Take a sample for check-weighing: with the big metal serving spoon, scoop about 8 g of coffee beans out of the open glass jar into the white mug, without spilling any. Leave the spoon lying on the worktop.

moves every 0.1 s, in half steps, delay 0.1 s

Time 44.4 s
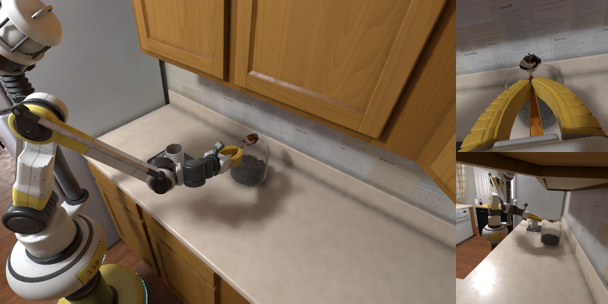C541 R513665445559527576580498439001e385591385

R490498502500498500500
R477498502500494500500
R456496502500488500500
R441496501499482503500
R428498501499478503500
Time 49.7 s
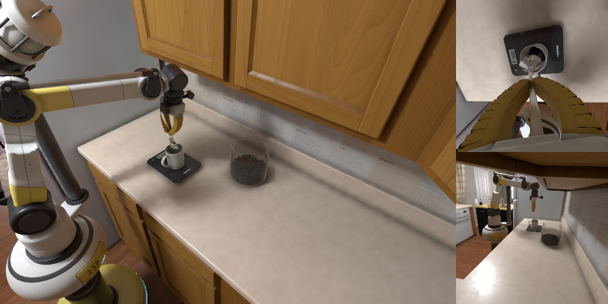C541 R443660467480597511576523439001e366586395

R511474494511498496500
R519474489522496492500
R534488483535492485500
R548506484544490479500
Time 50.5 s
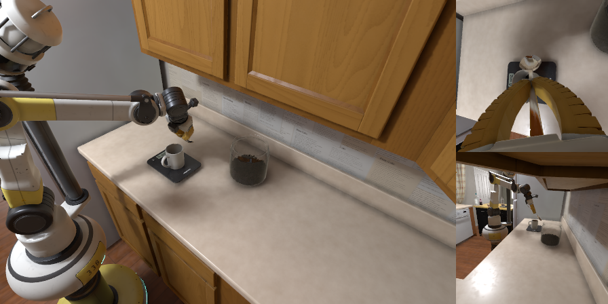C541 R459663463499585553587527459001e360583387

R570596498547492465500
R567602496544492464500
R559608499544494464500
R553612499543494467500
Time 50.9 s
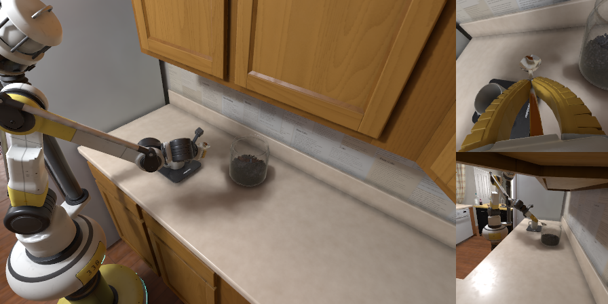C541 R473683462514560579595515472001e374587388

R544612498538494471500
R533604498533494475500
R519582499522496483500
R510560498512498491500
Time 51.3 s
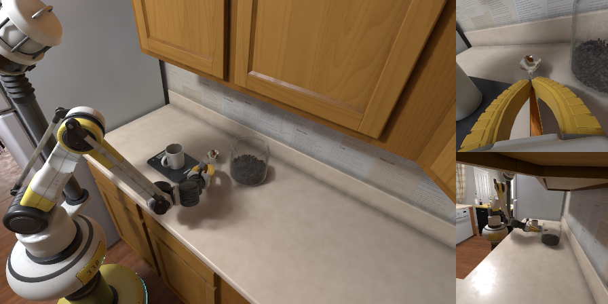C541 R482706462521531593597502478001e404604391

R502534499503498497500
R502516499499498498524
R500506500
R500502500500500500500
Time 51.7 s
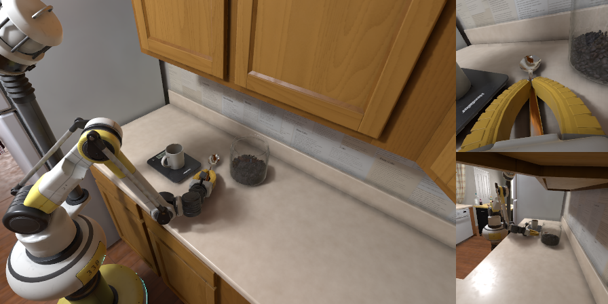C541 R483712462520528594598499479001e414613392

hold
hold
hold
hold
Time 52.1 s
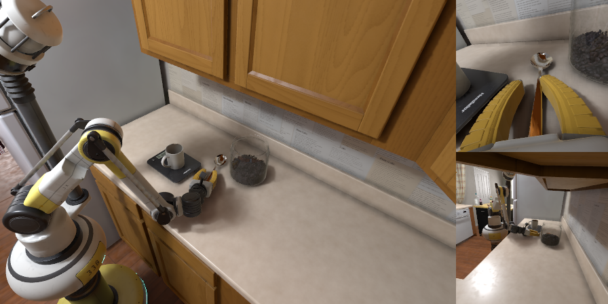C541 R483712462520528594598499479030e414614392

hold
R499492498
R499484496498500501525
R497468493494500502500
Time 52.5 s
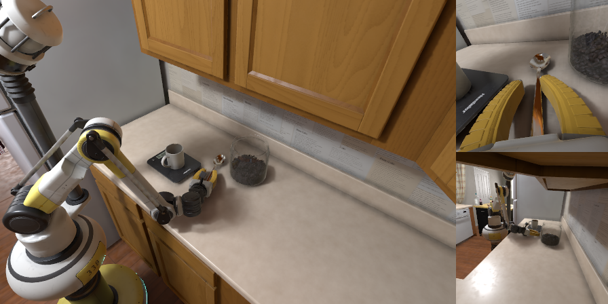C541 R483711462520528594598499479030e413613392

R498452488490500502500
R496436482484502504500
R495424481481502505500
R494424483480502503500
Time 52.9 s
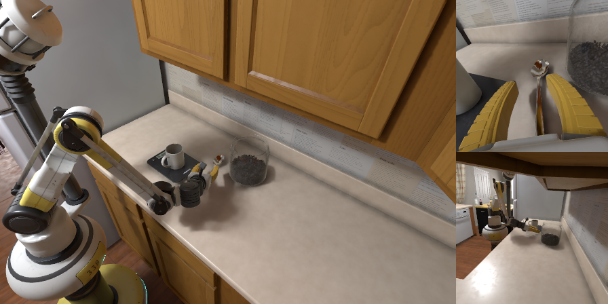C541 R482700459520538591598500479056e403603390

R494436485482502503500
R498452488486500503500
R499470492493500503500
R501486497
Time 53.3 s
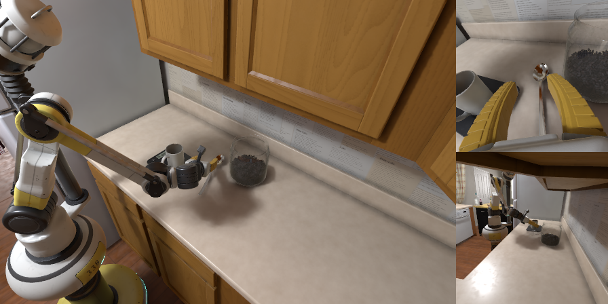C541 R481688456519549585598500479056e387592387

hold
R500498500
hold
hold
hold
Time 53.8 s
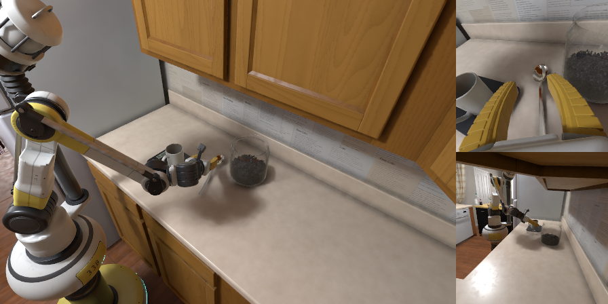C541 R481686456519550585598500478056e385591387

hold
hold
hold
hold
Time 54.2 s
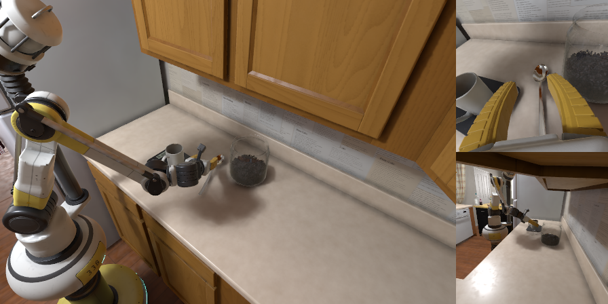C541 R481686456519549585598500478056e385591387

hold
hold
hold
hold
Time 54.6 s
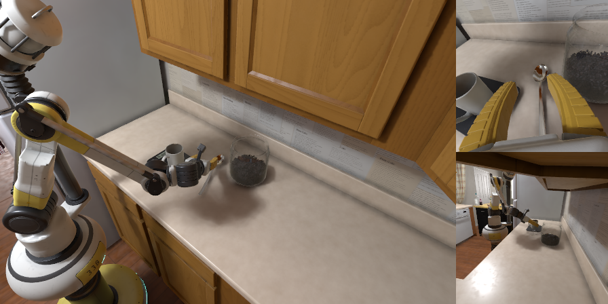C541 R481686456519549585598500478056e385591387

done
